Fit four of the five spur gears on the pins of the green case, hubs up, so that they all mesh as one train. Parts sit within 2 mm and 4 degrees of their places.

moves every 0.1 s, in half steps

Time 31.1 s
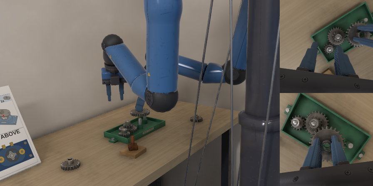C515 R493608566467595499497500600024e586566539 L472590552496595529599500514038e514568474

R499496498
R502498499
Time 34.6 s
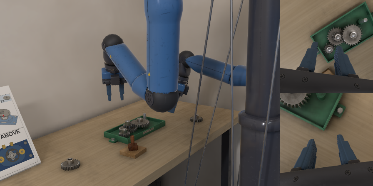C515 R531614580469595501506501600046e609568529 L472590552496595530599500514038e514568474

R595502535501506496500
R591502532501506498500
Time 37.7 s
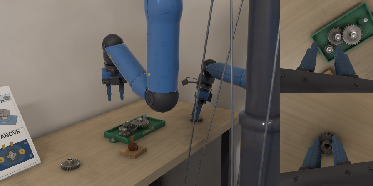C515 R557626589472596503512500599024e613567518 L472590552496595529599500514038e514568474

hold
hold
hold
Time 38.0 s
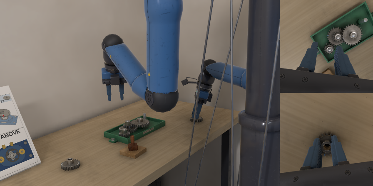C515 R557626589472596503512500599024e613567518 L472590552496595530599500514038e514568474

R500488500
R498474499500498500500
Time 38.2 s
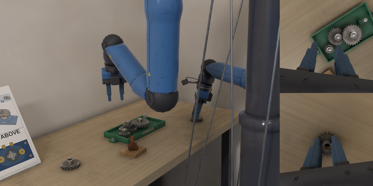C515 R557626589472596503512500599024e613567518 L472590552496595530599500514038e514568474

R484456496500496500500
R467440495500494500500
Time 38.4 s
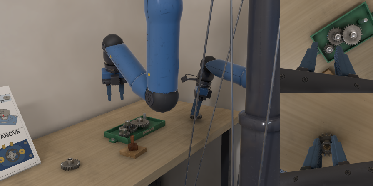C515 R556623589472596503511500599024e613567519 L472590552496595529599500514038e514568474

R441440492500492500500
R418450490500492500500
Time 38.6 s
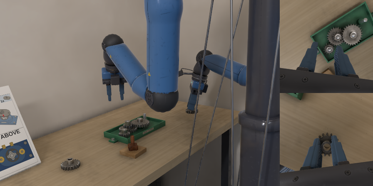C515 R549614588472596502508500600024e612568522 L472590552496595530599500514038e514568474

R405464488500492500500
R401476489501492502500
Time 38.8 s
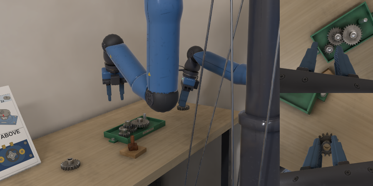C515 R539610587473596502505500600024e608568528 L472590552496595529599500514038e514568474

R400484487499492502500
R400490485499492502500
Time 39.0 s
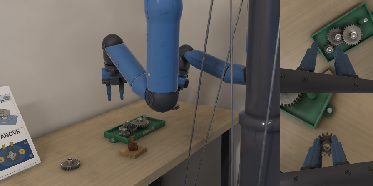C515 R528609585472596500502500600024e603568534 L472590552496595529599500514038e514568474

R398494486500492500500
R400496487500492500500
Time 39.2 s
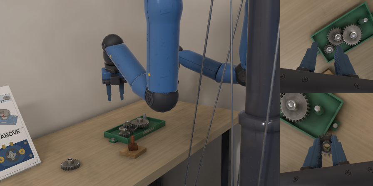C515 R516608584472596500499500600024e596568538 L472590552496595529599500514038e514568474

R411498488501494502500
R424498491501494502500
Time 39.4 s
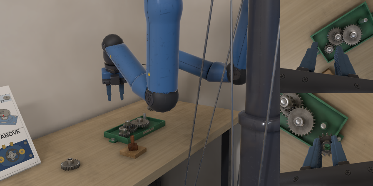C515 R506608582472596499497500600024e589567542 L472590552496595529599500514038e514568474

R446498493
R469498494
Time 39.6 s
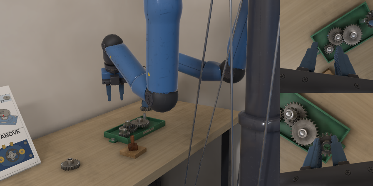C515 R499608582472596499495500600024e585565544 L472591552496595529599500514038e514568474

R487498498
hold
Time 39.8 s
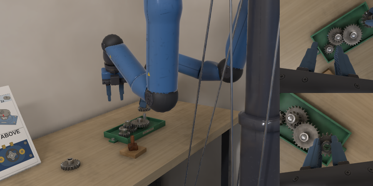C515 R498608581472596499495500600024e583565544 L472590552496595529599500514038e514568474

R502498501500498500500
hold
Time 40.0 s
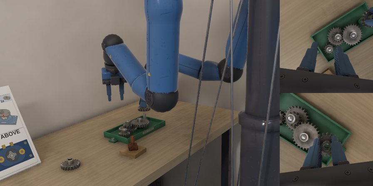C515 R498608581472596498494500600024e583565544 L472590552496595529599500514038e514568474

R500498500
R500500500
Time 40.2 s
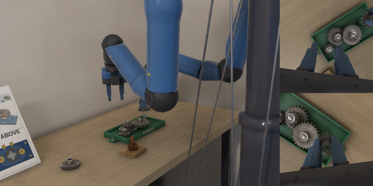C515 R498608582472596498494500600024e583565544 L472590552496595529599500514038e514568474

R500506500500502500500
R502512499500504500500
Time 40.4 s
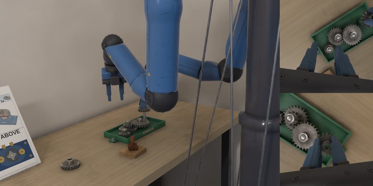C515 R498609582472596499495500600024e583565544 L472590552496595529599500514038e514568474

R502518499
R502522499
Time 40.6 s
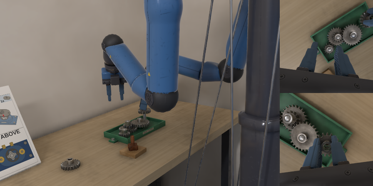C515 R498612582472596499496500600024e584565544 L472590552496595529599500514038e514568474

R500524500
R500522500
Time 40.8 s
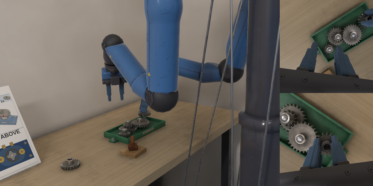C515 R498615582472596499496500600024e584565544 L472590552496595529599500514038e514568474

R500522500
R502522499
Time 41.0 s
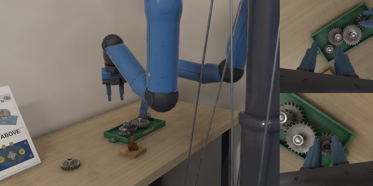C515 R498617582472596499496500600024e584565544 L472590552496595530599500514038e514568474

R502518499
R500512500
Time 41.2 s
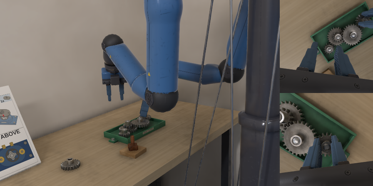C515 R498619582472596499496500600024e584565544 L472590552496595529599500514038e514568474

hold
hold
R500500500500500500514
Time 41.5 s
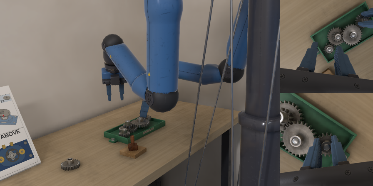C515 R498619582472596499496500600024e584565544 L472590552496595530599500514038e514568474

hold
hold
hold
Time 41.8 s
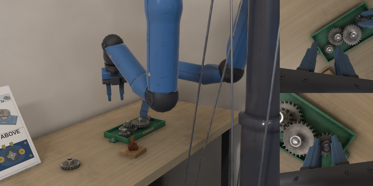C515 R498619582472596499496500600024e584565544 L472590552496595530599500514038e514568474

hold
hold
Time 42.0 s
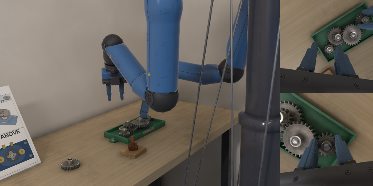C515 R498620582472596499496500600038e584565544 L472590552496595529599500514038e514568474

hold
R502490499
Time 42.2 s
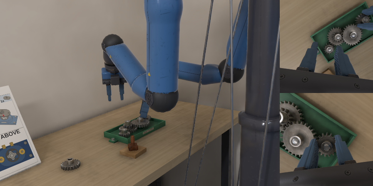C515 R498619582472596499496500600038e584565544 L472590552496595529599500514038e514568474

R502476499
R501454496
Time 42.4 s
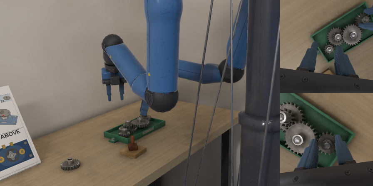C515 R498616581472596499496500600038e584565544 L472590552496595529599500514038e514568474

R503434489500500500532
R511426468
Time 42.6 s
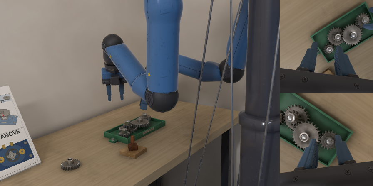C515 R498608580472596499496500600039e584565543 L472590552496595529599500514038e514568474

R520428446
R527446428
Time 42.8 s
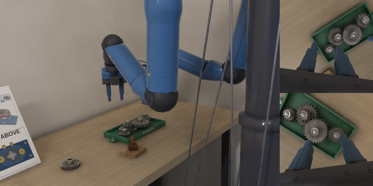C515 R501600573471596499496500600067e586566541 L472591552496595529599500514038e514568474

R529466414
R530482416
